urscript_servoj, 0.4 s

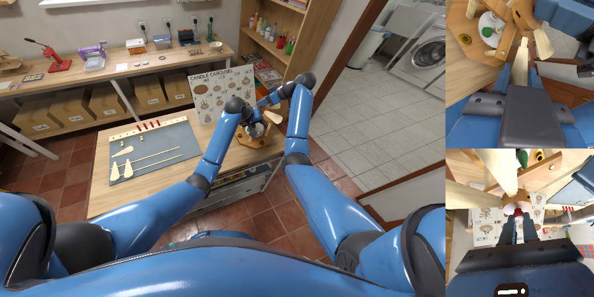R joints 8 47 79 37 -100 -45, 733 -175 1018, 41 54 -73, -79 61 1, 18. L joints -28 37 92 19 -89 35, 620 -157 982, 37 -57 -73, -12 -82 57, 39. Torso joints 582. Base. Camera 102 2 1498, 58 2 -82, 3 -100 0
servoj([0.1409, 0.8162, 1.3832, 0.6466, -1.7378, -0.7870]) # right
rq_move(206) # right
servoj([-0.4956, 0.6432, 1.5972, 0.3262, -1.5578, 0.6084]) # left
rq_move(150) # left
set_torso([0.582])
set_base([0.000, 0.000, 0.0000])

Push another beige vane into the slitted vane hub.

servoj([0.1405, 0.8162, 1.3800, 0.6452, -1.7362, -0.7888]) # right
rq_move(255) # right
servoj([-0.4877, 0.6809, 1.5283, 0.3285, -1.5304, 0.5933]) # left
rq_move(177) # left
set_base([0.000, 0.000, -0.0001])
